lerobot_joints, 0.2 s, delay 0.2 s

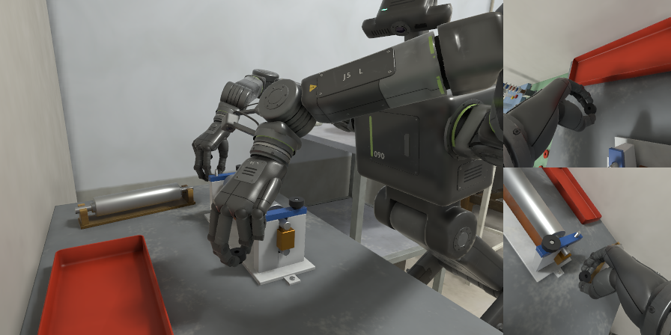R joints 129 61 -115 119 -98 52 -144, 498 -211 87, 1 0 -100, 90 44 1, 20, tips 14 29 124, 24 64 125, 6 65 124, -10 42 56, -22 42 51. L joints 132 31 -124 100 77 -72 98, 585 182 94, 0 -1 -100, -87 -49 1, 20, tips 15 -29 124, 24 -64 125, 6 -64 124, -10 -42 56, -22 -41 51. Torso joints 179. Base. Camera 738 584 340, -39 -88 -27, -92 40 0
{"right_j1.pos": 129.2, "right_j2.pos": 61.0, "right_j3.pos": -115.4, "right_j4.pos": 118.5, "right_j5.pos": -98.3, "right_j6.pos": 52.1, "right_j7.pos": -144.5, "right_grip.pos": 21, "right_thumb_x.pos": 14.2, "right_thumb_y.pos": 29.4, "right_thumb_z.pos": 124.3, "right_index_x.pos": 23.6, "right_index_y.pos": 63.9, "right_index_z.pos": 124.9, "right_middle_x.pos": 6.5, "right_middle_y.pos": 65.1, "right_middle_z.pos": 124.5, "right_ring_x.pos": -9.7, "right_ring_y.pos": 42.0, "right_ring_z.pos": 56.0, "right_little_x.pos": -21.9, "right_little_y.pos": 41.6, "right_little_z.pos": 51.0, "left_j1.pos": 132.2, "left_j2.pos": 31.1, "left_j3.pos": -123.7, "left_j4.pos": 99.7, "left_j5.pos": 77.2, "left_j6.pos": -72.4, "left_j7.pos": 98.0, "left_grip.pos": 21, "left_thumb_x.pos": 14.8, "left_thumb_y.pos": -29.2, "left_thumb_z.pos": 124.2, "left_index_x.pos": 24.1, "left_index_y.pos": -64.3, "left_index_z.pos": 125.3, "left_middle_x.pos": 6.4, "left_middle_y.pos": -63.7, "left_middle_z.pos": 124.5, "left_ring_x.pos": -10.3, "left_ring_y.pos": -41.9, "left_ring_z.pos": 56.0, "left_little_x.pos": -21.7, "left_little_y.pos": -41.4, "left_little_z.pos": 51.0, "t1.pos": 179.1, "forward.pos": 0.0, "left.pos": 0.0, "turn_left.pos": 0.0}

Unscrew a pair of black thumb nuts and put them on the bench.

{"right_j1.pos": 122.7, "right_j2.pos": 62.1, "right_j3.pos": -119.0, "right_j4.pos": 121.0, "right_j5.pos": -112.6, "right_j6.pos": 48.8, "right_j7.pos": -132.1, "right_grip.pos": 5, "right_thumb_x.pos": 15.2, "right_thumb_y.pos": 39.5, "right_thumb_z.pos": 121.9, "right_index_x.pos": 22.7, "right_index_y.pos": 58.4, "right_index_z.pos": 123.4, "right_middle_x.pos": 6.4, "right_middle_y.pos": 61.0, "right_middle_z.pos": 123.0, "right_ring_x.pos": -9.9, "right_ring_y.pos": 41.8, "right_ring_z.pos": 56.5, "right_little_x.pos": -21.6, "right_little_y.pos": 41.7, "right_little_z.pos": 50.9, "left_j1.pos": 123.6, "left_j2.pos": 35.2, "left_j3.pos": -123.9, "left_j4.pos": 100.5, "left_j5.pos": 66.6, "left_j6.pos": -63.9, "left_j7.pos": 94.3, "left_grip.pos": 5, "left_thumb_x.pos": 15.8, "left_thumb_y.pos": -39.5, "left_thumb_z.pos": 121.7, "left_index_x.pos": 22.6, "left_index_y.pos": -59.4, "left_index_z.pos": 123.8, "left_middle_x.pos": 6.2, "left_middle_y.pos": -59.8, "left_middle_z.pos": 123.2, "left_ring_x.pos": -10.1, "left_ring_y.pos": -41.8, "left_ring_z.pos": 56.6, "left_little_x.pos": -21.1, "left_little_y.pos": -41.0, "left_little_z.pos": 51.8, "t1.pos": 179.1, "forward.pos": -0.2, "left.pos": 0.1, "turn_left.pos": 0.0}
